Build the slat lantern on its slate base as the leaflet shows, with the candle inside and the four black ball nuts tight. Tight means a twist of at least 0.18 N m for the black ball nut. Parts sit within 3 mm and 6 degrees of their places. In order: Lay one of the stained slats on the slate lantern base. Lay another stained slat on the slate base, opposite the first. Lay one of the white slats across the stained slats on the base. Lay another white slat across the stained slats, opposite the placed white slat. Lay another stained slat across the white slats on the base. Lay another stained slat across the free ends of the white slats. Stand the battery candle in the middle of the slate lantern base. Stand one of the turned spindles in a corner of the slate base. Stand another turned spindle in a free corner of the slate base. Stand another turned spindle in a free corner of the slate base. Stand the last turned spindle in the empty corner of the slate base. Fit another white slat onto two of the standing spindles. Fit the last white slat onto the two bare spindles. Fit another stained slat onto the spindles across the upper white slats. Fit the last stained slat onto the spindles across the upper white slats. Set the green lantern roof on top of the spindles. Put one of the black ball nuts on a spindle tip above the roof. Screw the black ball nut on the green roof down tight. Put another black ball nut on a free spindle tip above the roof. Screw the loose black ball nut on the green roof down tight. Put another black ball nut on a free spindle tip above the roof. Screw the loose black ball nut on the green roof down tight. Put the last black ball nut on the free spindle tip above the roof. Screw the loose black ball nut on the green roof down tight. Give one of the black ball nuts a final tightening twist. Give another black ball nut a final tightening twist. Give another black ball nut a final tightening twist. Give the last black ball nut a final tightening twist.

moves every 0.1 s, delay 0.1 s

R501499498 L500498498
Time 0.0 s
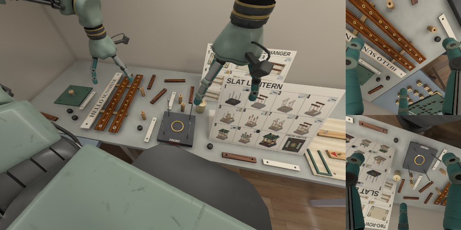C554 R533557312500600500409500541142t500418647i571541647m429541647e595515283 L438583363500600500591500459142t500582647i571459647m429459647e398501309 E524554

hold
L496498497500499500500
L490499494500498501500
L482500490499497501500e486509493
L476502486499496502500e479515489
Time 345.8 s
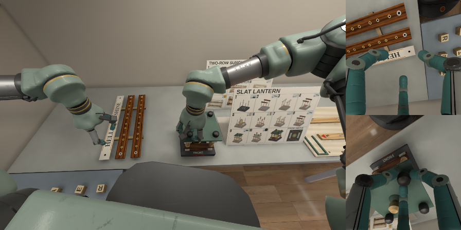C551 R519612315500600500448500586026t500479646i519511647m482511646e583524307 L432607312500600500532500405062t500539647i534481647m466481646e370535283 E508550

R501499499500539500500t500511496i486492494m513492494
R501499499500554500500t500510496m513493494
R501499499501565500500t500507497i488495495m509494496
R501499499501568500500
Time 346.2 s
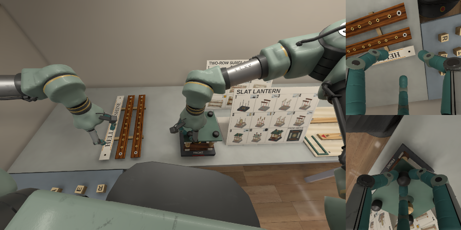C551 R519612315500600500502500600021t500481646i518509646m485509646e584527307 L432607312500600500532500405062t500539647i534481647m466481646e370535283 E508550

R501499499501569500500t500509496i486495494m510494495
R501499499500569500500t500510496i485494493m512493494
R501499499500570500500t500511495i484493492m513493493
R501499499501570500500
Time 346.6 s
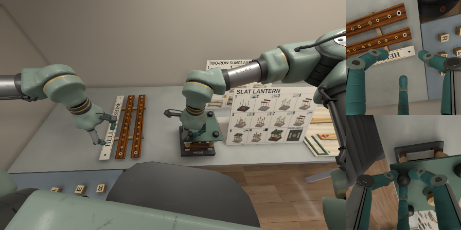C551 R519612315500600500575500566021t500481646i517509646m484509646e586531308 L432607312500600500532500405062t500539647i534481647m466481646e370535283 E508550

R502499499501569500500
R502499499501569500500
R502498499500569500500e506520501
R502499499500570500500
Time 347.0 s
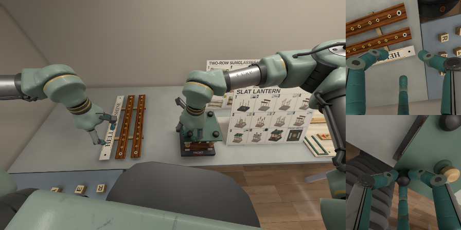C551 R519612315500600500600500499021t500481646i517508646m484508646e587535308 L432607312500600500532500405062t500539647i534481647m466481646e370535283 E508550

R502499499500570500500
R502499499500570500500
R502499499500569500500
R502499499500569499500
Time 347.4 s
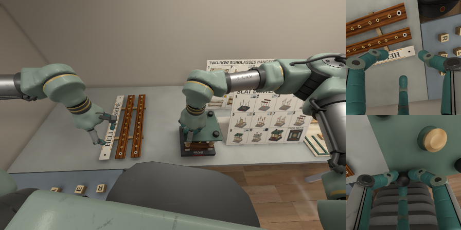C551 R519612315500600500558500418021t500481646i516509646m484508646e589544309 L433606312500600500532500405062t500539647i534481647m466481646e370535283 E508550

R502499499500569499500
R502499499500570499500
R502499499500570500500
R502499498500569500500
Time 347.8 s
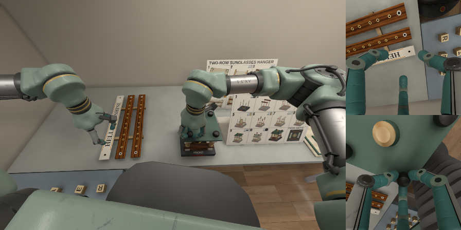C551 R519612315500600500478500402021t500482646i516510646m483509646e589550309 L433606312500600500532500405062t500539647i534481647m466481646e370535283 E508550

R502499498500569500500m516493493
R502499498500569499500
R501499498500570499500e497526499
R501499498500568499500
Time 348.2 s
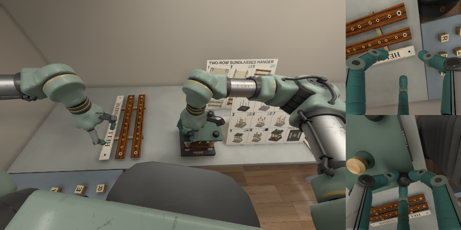C551 R519612315500600500413500450021t500483645i516510646m484510646e589558308 L432606312500600500532500405062t500539647i534481647m466481646e370535283 E508550

R501499498500562500500
R501499498500552500500
R501499498500534500500t500508497i487493494m513493494
Rt500506498i489495495m510495495
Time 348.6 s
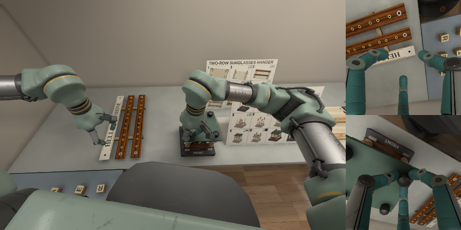C551 R519612315500600500401500513021t500482646i517510646m484510646e588566308 L432607312500600500532500405062t500539647i534481647m466481646e370535283 E508550

hold
Rt500507497i488494494m511494494
Rt500506497i489495495m511495495
Rt500505498i491496496m508496496
R501499499500496500500t500502499i497499499m503499499
R501498498500488500500t500499500i501500500m499500500
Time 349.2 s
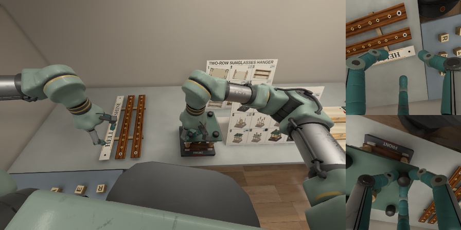C551 R519612315500600500401500517022t500482646i517510646m484510646e588566308 L432607312500600500532500405062t500539647i534481647m466481646e370535283 E508550

R500498499500469500500t500498500i502501500m498501500
R500499498500449500500t500496500i503501500m498502500
R500499499500436500500t500496500i504502500m497503500
R501499499500431501500t500495500m497502500
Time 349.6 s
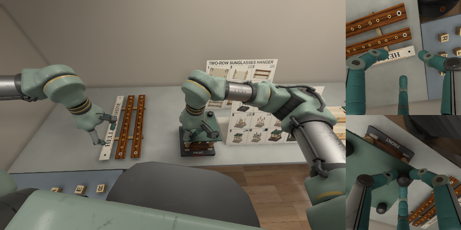C551 R519612315500600500403500476027t500479646i519511647m481511646e588560308 L432607312500600500532500405062t500539647i534481647m466481646e369535283 E508550

R501498499500429501500
R501498499500429501500m498501500
R501498499500429500500
R501499499500429500500
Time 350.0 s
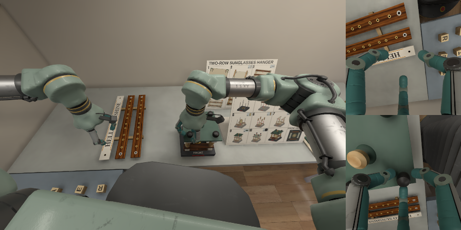C551 R519612315500600500444500417034t500475646i522513647m478513646e589554309 L432607312500600500532500405062t500539647i534481647m466481646e370535283 E508550

R501499499500429500500
R501499499500429501500
R501498499500429501500
R501499498500429500500
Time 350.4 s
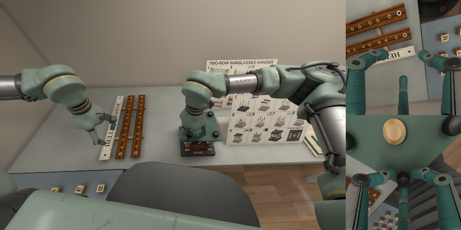C551 R519612315500600500536500407035t500475646i522513647m478513646e588544309 L432607312500600500532500405062t500539647i534481647m466481646e370535283 E508550

R501499498500429500500
R501499499500429500500e498485499
R501498499500429501500
R501499499500429501500
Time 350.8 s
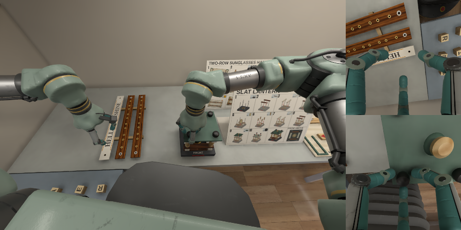C551 R519612315501600500590499457035t500475646i522513647m478513646e587539309 L432607312500600500532500405062t500539647i534481647m466481646e370535283 E508550

R501498499500429500500
R501499499500429500500
R500499499500429500500
R500498499500429500500
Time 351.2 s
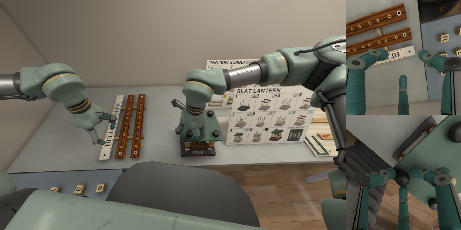C551 R519611315500600500587500549035t500475646i522513647m478513646e585531308 L432606312500600500532500405062t500539647i534481647m466481646e369535283 E508550

R501498498500429500500
R501498499500429500500
R501499498499429500500
R501499499500431500500
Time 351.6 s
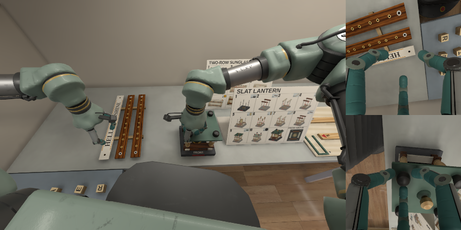C551 R519611315500600500520500598035t500475646i522513647m478513646e584526307 L432606312500600500532500405062t500539647i534481647m466481646e370535283 E508550

R501499499500437500500
R501499499500447500500
R501499498500465500500
hold
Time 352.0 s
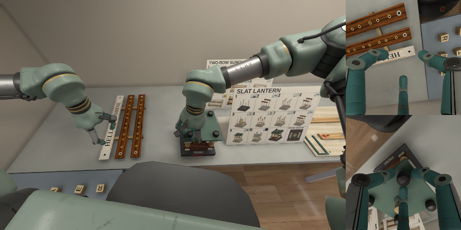C551 R519611315500600500450500586035t500475646i522513647m478513646e582523307 L432606312500600500532500405062t500539647i534481647m466481646e370535283 E508550

R501499499
hold
hold
Rt500503500i496498500m503498500
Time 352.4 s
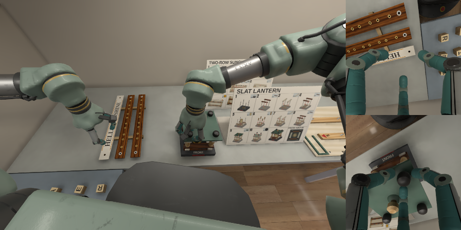C551 R519611315500600500442500582035t500475646i522513647m478513646e582523307 L432606312500600500532500405062t500539647i534481647m466481646e370535283 E508550

R501499499500501500500t500510500m509495500
Ri496497500m509495500
R501499499500503500500t500504500i495497500m504497500
R501499499500511501500t500498500i498499500
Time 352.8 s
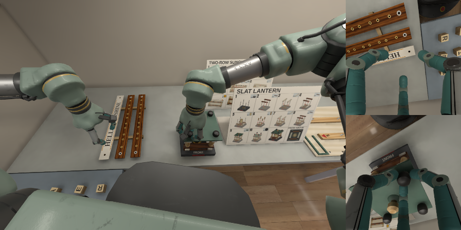C551 R519611315501600500443500582023t500481647i519511647m484510647e582523307 L432606312500600500532500405062t500539647i534481647m466481646e370535283 E508550

R500499499500522501500t500505498i494497497m506496497
R501499499500539500500t500510496i489494494m511493494
R501499498500554500500
R501498498500565500500t500510496
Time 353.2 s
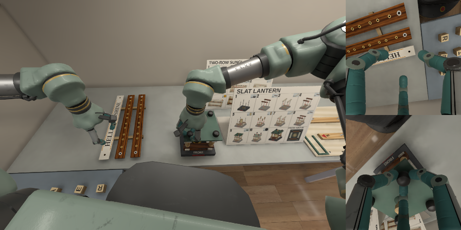C551 R519611315500600500480500598021t500481647i517510646m485509646e583525307 L432606312500600500532500405062t500539647i534481647m466481646e370535283 E508550

R501498498500569500500
R500498499500569500500t500511495i489494494m511492494
R500498499500569500500i487493493m512491493
R501498499501569500500t500513494i486492493m513490492
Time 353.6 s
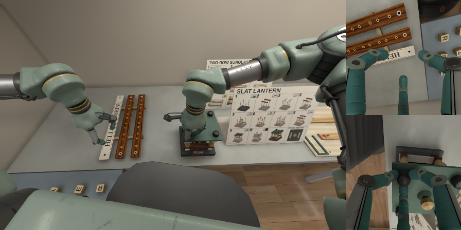C551 R519611315500600499558500581021t500481647i517510646m485509646e585529308 L432606312500600500532500405062t500539647i534481647m466481646e370535283 E508550

R501498499501570500500
R501498499501570500500
R501498499500570500500i487492493
R501498499500570500500
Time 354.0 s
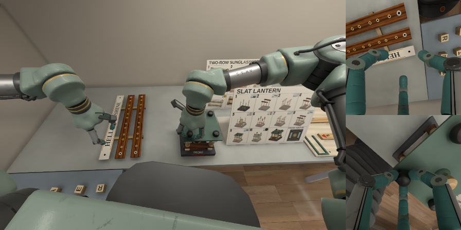C551 R519611315500600500599500511021t500481647i517510646m485509646e587534308 L432606312500600500532500405062t500539647i534481647m466481646e370535283 E508550

R501498499500570500500
R501498499500570500500e502521502
R501498499500569500500
R502498499500569499500
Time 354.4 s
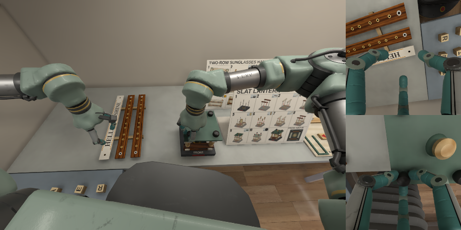C551 R519612315500600500574500433021t500481647i517510646m485509646e588542309 L432607312500600500532500405062t500539647i534481647m466481646e370535283 E508550

R502499499500569499500
R502498499500570499500
R502498499500570500500
R502498499500570500500
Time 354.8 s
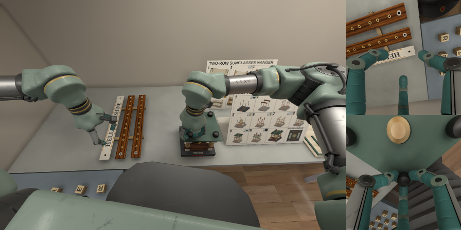C551 R519612315500600500500500400021t500482646i516510646m484509646e589549309 L432607312500600500532500405062t500539647i534481647m466481646e370535283 E508550

R502498499500569500500
R502499498500569499500
R501499498500569499500i488490493m514490492
R501498498500570499500
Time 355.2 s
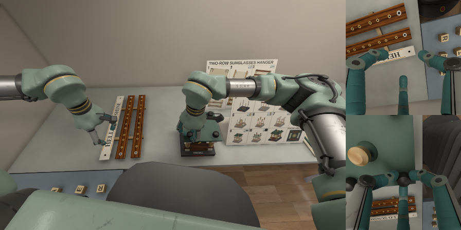C551 R519613315500600500426500433021t500482646i516510646m484509646e589556308 L432607312500600500532500405062t500539647i534481647m466481646e370535283 E508550

R501498498500569500500
R501498498500562500500
R501498498500552500500
R501498498500534500500
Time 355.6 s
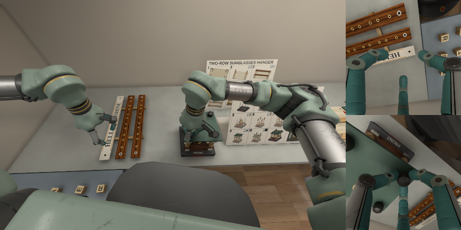C551 R519613315500600500400500502021t500482646i517510646m484509646e588563308 L432607312500600500532500405062t500539647i534481647m466481646e370535283 E508550

Rt500510495i490492494m511490493
Rt500509496i492493496m509492495
Rt500510495i491492495m510491494
Rt500512495i489491494m512490493
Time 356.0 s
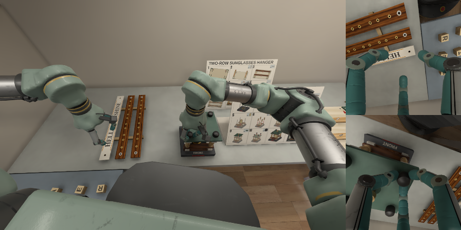C551 R519613315500600500401500517021t500482646i517510646m484509646e588565308 L432607312500600500532500405062t500539647i534481647m466481646e370535283 E508550

R501498498500499500500t500509496i491493495m510492495
R501498498500496500500t500503499i497498499m503497499
R500498499500488500500t500499500i501500500m499500500
R500498499500469500500t500498500i502501500m498501500
R501498499500449500500t500497500i503501500m498502500e501485502
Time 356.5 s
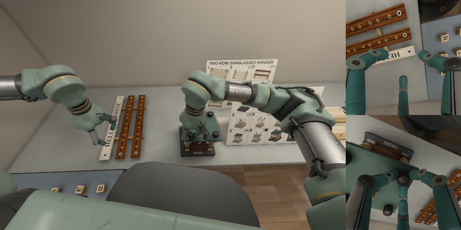C551 R519612315500600500400500503025t500480647i518511647m482509647e588563308 L432607312500600500532500405062t500539647i534481647m466481646e370535283 E508550

R501498499500435500500t500496500i504502500m497503500
R501499499500430500500t500495500i504502500m496503500
R500498499500429501500
R501499499500429501500
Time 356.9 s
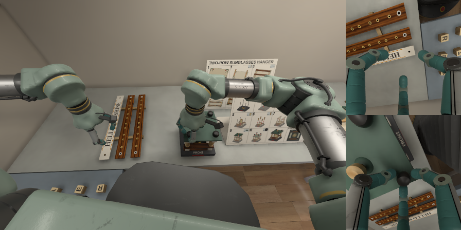C551 R519612315500600500429500430034t500475647i522513647m479512647e588555309 L432607312500600500532500405062t500539647i534481647m466481646e370535283 E508550

R501499499500429501500
R501499499500429500500
R501498499500429500500
R501498499500429500500
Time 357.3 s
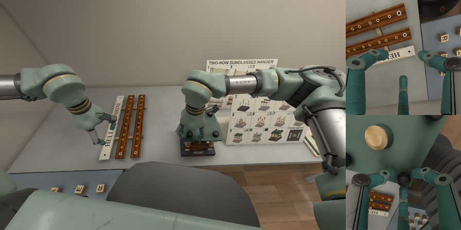C551 R519612315500600500506500400035t500474647i522513647m478513647e588547309 L432607312500600500532500405062t500539647i534481647m466481646e369535283 E508550

R501499498500429500500
R501499498500429500500
R501499499500429501500
R501498499500429501500
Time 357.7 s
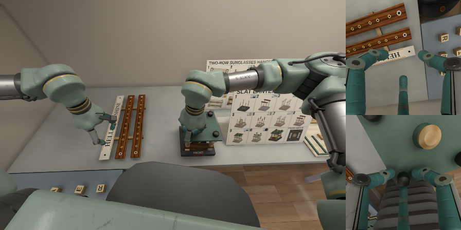C551 R519612315501600500580500439035t500474647i522513647m478513647e587540309 L432607312500600500532500405062t500539647i534481647m466481646e370535283 E508550

R501498499500429501500
R501499498500428500500
R501499499500428500500
R500499499500429500500
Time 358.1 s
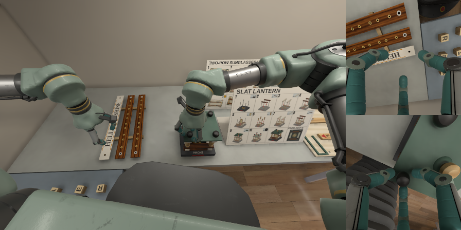C551 R519612315500600500598500521035t500474647i522513647m478513647e586534308 L432607312500600500532500405062t500539647i534481647m466481646e370535283 E508550

R501498499500429500500
R501499499500429500500
R501498499500429500500
R501499499500429500500
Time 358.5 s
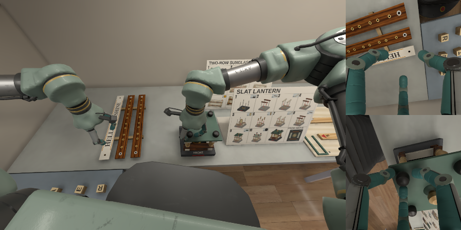C551 R519612315500600500548500588035t500474647i522513647m478513647e584528308 L432607312500600500532500405062t500539647i534481647m466481646e370535283 E508550

R501499499500429500500
R501499498500430500500
R501499498500436500500
R501498499500446500500
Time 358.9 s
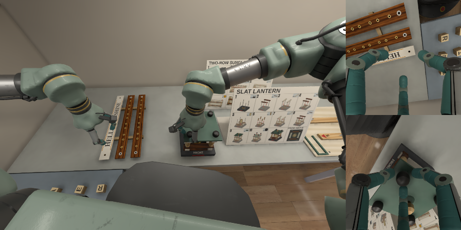C551 R519612315500600501467499595035t500474647i522513647m478513647e582524307 L432607312500600500532500405062t500539647i534481647m466481646e370535283 E508550

R501499499499465500500
hold
R500499499500495500500
hold
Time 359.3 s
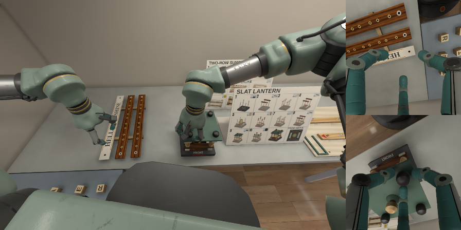C551 R519612315500600500440500580035t500474647i522513647m478513647e582523307 L432607312500600500532500405062t500539647i534481647m466481646e370535283 E508550

hold
Rt500505500i497498500m504498500
R501499498500501500500t500506500i491495500m505497500
R501499498500502500500
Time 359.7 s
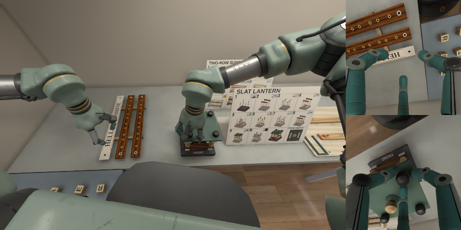C551 R519612315500600500440500580029t500478647i520512647m480512647e582523307 L432607312500600500532500405062t500539647i534481647m466481646e370535283 E508550

R501499499500504500500t500506500i495497500m505497500
R501499499500511500500t500501499i499499499
R501499499500521500500t500506497i493496496m506496497
R501499499500539500500t500509495i488493493m510494494
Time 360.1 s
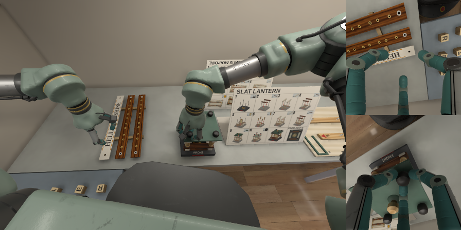C551 R519612315501600500447500585024t500479647i517510647m483510647e582523307 L432607312500600500532500405062t500539647i534481647m466481646e370535283 E508550

R501499499500555500500i488494494
R501498499501565500500
R501498499501569500500t500509497i488495495m509493495e508515502
R501498499501570500500t500510496i486494494m511492494
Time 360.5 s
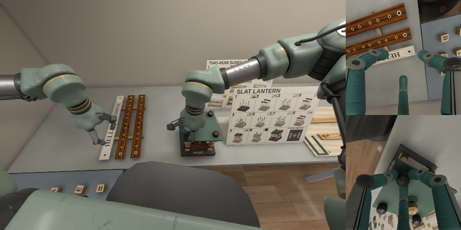C551 R519612315501600500518500598021t500480646i516508646m484510646e583527308 L432607312500600500532500405062t500539647i534481647m466481646e370535283 E508550

R501498499500570500500t500511495i485493493m512491493
R501498499500570500500t500512495i485492492m513491492
R501498499501570500500i485493492
R501498499501570500500
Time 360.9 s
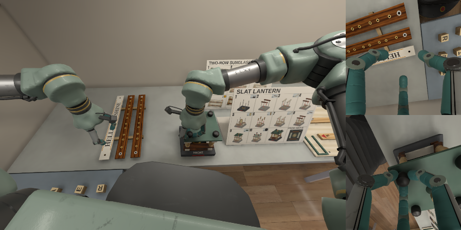C551 R519612315500600500586500552021t500481646i515508646m484510646e585532308 L432607312500600500532500405062t500539647i534481647m466481646e370535283 E508550

R500498498501570500500
R500498499500570500500
R500498499500570500500
R501498499500570500500
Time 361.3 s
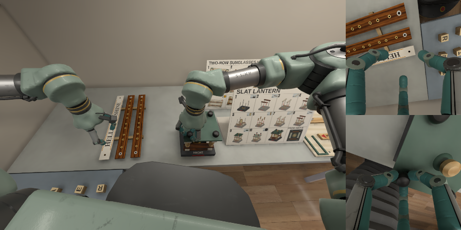C551 R519612315500600500596500470021t500481646i515509646m484510646e587538309 L432607312500600500532500405062t500539647i534481647m466481646e369535283 E508550

R500498499501570500500
R500498499501570500500
R500498499500570500500
R500498499500570500500t500510495i485491492m514489492
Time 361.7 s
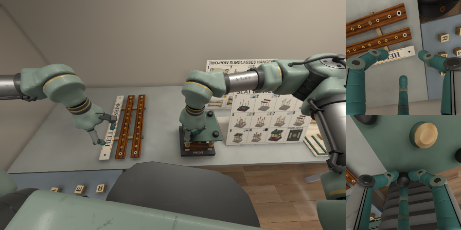C551 R519612315500600500542500409021t500482646i515510646m484511646e588544309 L432607312500600500532500405062t500539647i534481647m466481646e369535283 E508550

R500498499500569500500
R500498499500569500500
R500498499500570500500
R500498499500570500500
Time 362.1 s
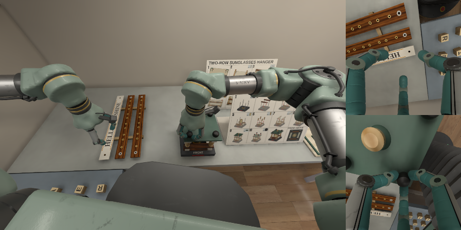C551 R519612315500600500460500408021t500481646i516509646m484510646e588551309 L432607312500600500532500405062t500539647i534481647m466481646e369535283 E508550

R500498500501570500500e500526499
R501498500501570500500
R501498500501569500500
R501498500500562500500
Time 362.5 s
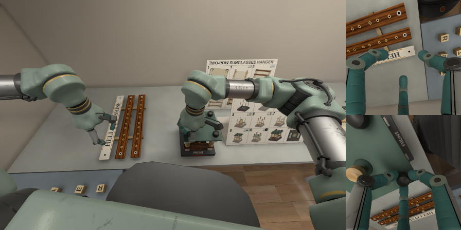C551 R519612315500600500409500459021t500481646i516509646m484510646e588558309 L432607312500600500532500405062t500539647i534481647m466481646e369535283 E508550

R501498500500553500500
R501498500500534500500
hold
Ri484493491m512489492
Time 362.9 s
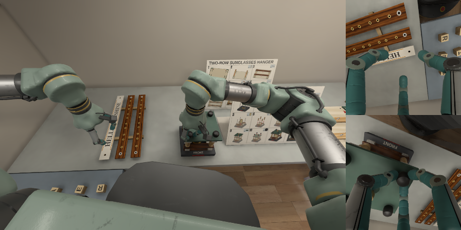C551 R519612315500600500401500516021t500481646i516509646m485510646e588565308 L432607312500600500532500405062t500539647i534481647m466481646e370535283 E508550

hold
R501498499501500500500
hold
hold
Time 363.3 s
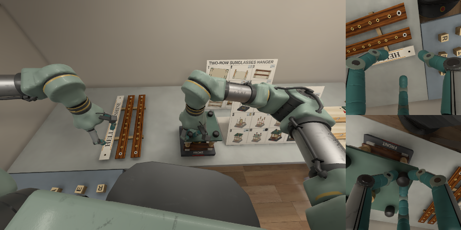C551 R519612315500600500402500517021t500481646i516509646m484510646e588565308 L432607312500600500532500405062t500539647i534481647m466481646e370535283 E508550

R501498499500495500500t500508497i488495495m509492495
R500498499500488500500t500503499i496498498m503497498
R500498499500468500500t500499500i501500500m500501500
R501498499500448500500t500498500i502501500m499501500
